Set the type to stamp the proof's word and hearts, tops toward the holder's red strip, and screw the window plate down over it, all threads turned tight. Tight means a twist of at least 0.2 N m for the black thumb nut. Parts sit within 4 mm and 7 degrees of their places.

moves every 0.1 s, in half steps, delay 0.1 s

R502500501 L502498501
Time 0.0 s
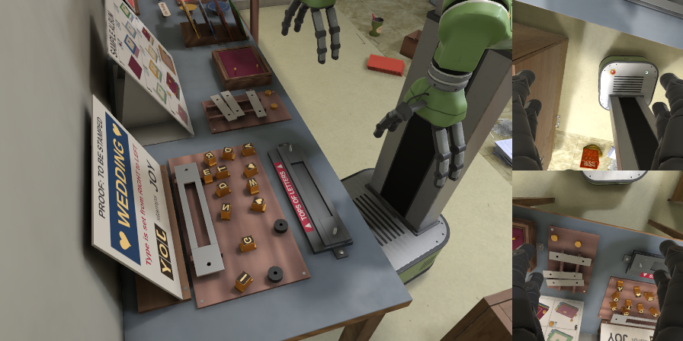C546 R533607455500600500551500414126t518426647i518574647m482574647r482426647e584564510 L576619376500600500449500586126t518574647i518426647m482426647r482574647e633574424

R502504501 L502504501
R501518503e500518500 L501518503e500518500
R501534503e500536500 L501534503e500536500
R502546501e500546500 L501546503e500546500
R502548501e500548500 L500550500e500546500
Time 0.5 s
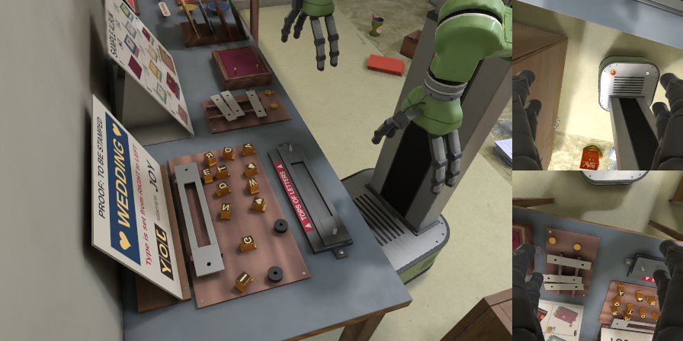C546 R534614455500600500551500414126t518426647i518574647m482574647r482426647e584570510 L576626376500600500449500586126t518574647i518426647m482426647r482574647e634581424

R502546501e500546500 L502548501e500546500
R500536500e500540500 L502536501e500542500
R501520503e500526500 L502518501e500528500
hold
hold
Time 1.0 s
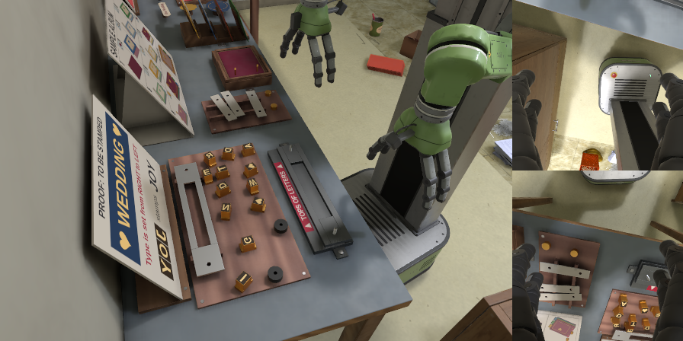C546 R533622455500600500551500414126t518426647i518574647m482574647r482426647e584579510 L576634376500600500449500586126t518574647i518426647m482426647r482574647e633589424

hold
hold
hold
B504502497
B515506490
B529511482
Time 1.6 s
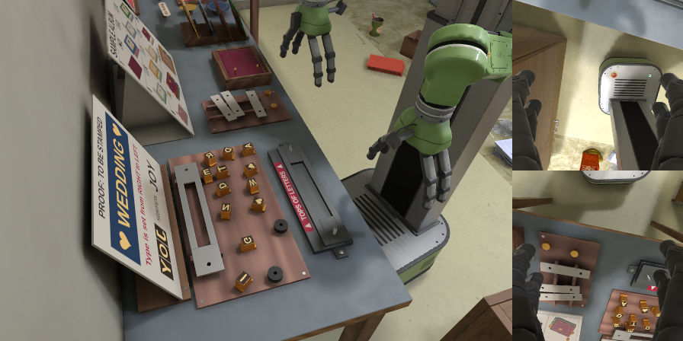C546 R533622455500600500550500413126t518426647i518574647m482574647r482426647e583579508 L575634376500600500450500587126t518574647i518426647m482426647r482574647e631589422

B540515476
B545516473
B543516473
B535513478
B522508486
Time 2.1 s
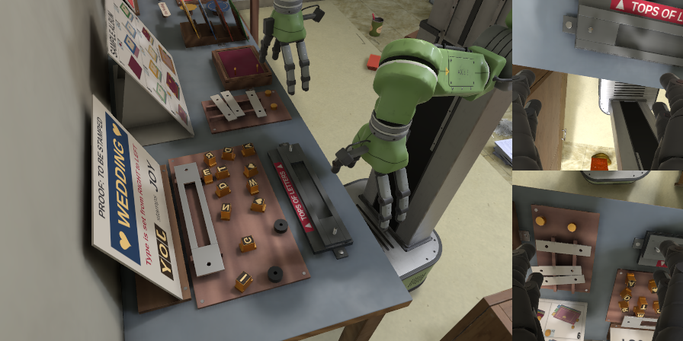C546 R517622446500600500543500410126t518426647i518574647m482574647r482426647e573579497 L552635363500600500457500590126t518574647i518426647m482426647r482574647e614589407

hold
hold
hold
hold
hold
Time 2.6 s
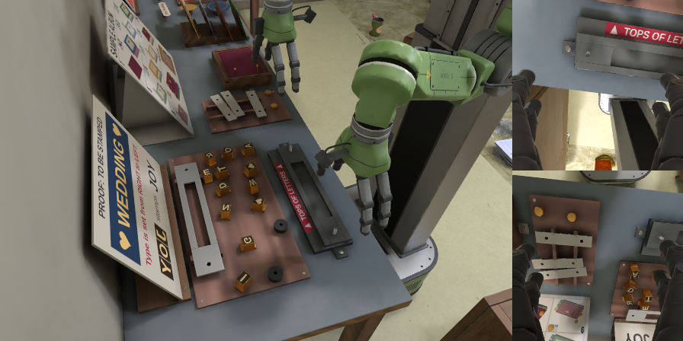C546 R515621447500600500541500409126t518426647i518574647m482574647r482426647e570579494 L548633363500600500460500591126t518574647i518426647m482426647r482574647e609589403

hold
hold
hold
hold
hold
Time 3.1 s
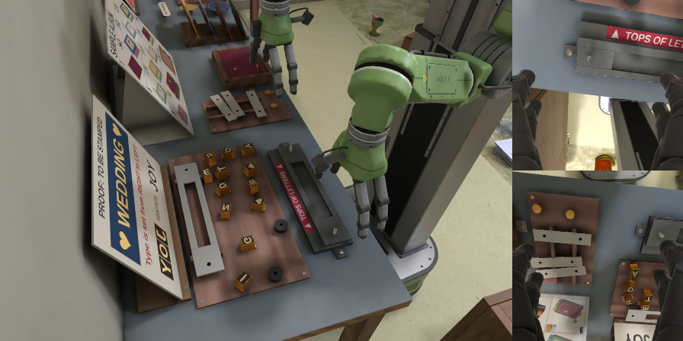C546 R513622445500600500541500409126t518426647i518574647m482574647r482426647e570579494 L546634361500600500460500591126t518574647i518426647m482426647r482574647e609589403

R489498507500504500500 L494492504501508503500
R471500511500510500500 L479484506504518506500
R446500522500518500500 L461468510509532511500
R426500536500526500500 L445454517513546519500
R409500556500532500500 L433442522512560527500
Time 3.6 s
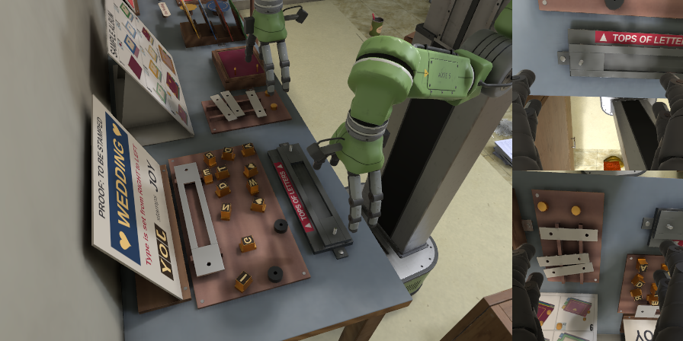C546 R505622449500600500531500405126t518426647i518574647m482574647r482426647e565579490 L540629364494600505477494597126t518574647i518426647m482426647r482574647e605587400

R402500570500536500500 L426434525511568531500
R408498577501534503500 L425430527509570535500
R424498574501528503500e473498499 L423430527506568538500e457496473
R450498555501520503500e467496504 L424432525503566541500e474502483
R471498535502514501500 L426434525500564542500
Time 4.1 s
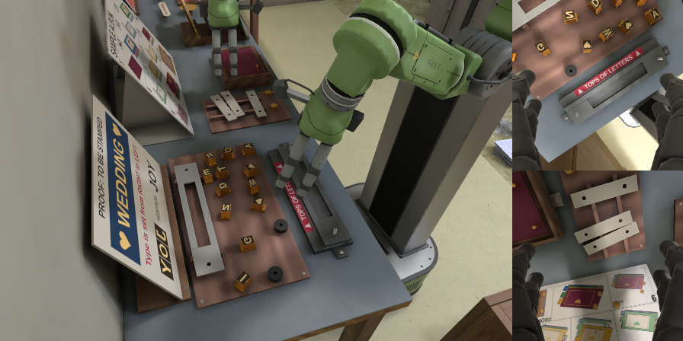C546 R481622467501600499502499400126t518426647i518574647m482574647r482426647e552578489 L519611371472593523542490590126t518574647i518426647m482426647r482574647e594584394

R489498515 L433438522498556542500
R499498504 L443448519498548537500
L459464514497534528500
L476476509498518518500
L492488506499508508500
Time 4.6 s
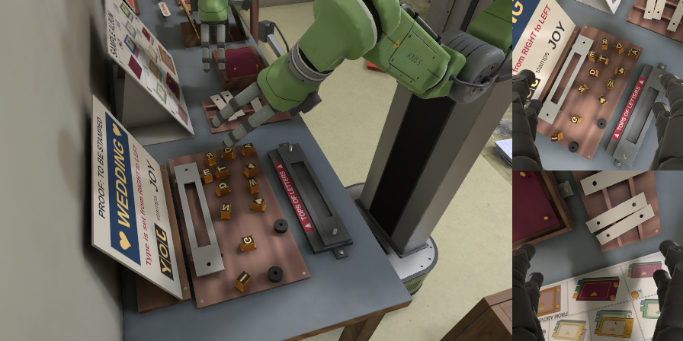C546 R478622469501600500498500400126t518426647i518574647m482574647r482426647e550578489 L503598376457583536577512563126t518574647i518426647m482426647r482574647e587583389

hold
hold
hold
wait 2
L503498499
Le495514496
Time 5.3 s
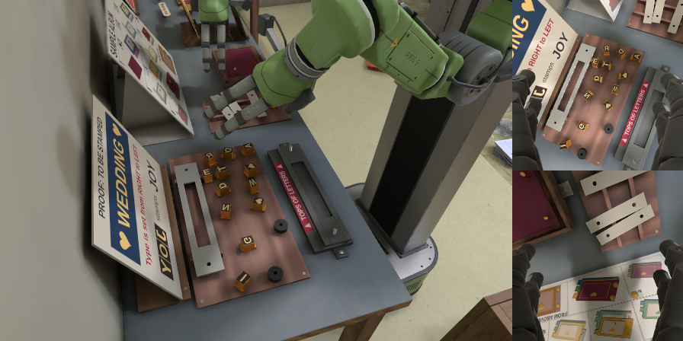C546 R478622469500600500498500400126t518426647i518574647m482574647r482426647e550578489 L502597376456582537578513562126t518574647i518426647m482426647r482574647e586583389

hold
hold
hold
L502502501497502501500t500494500i500506500m500506500r500494500
L503508499494504500500t500489500i500511500m500511500r500489500
L504516499487506500500t500489500i500512500m500512500r500488500
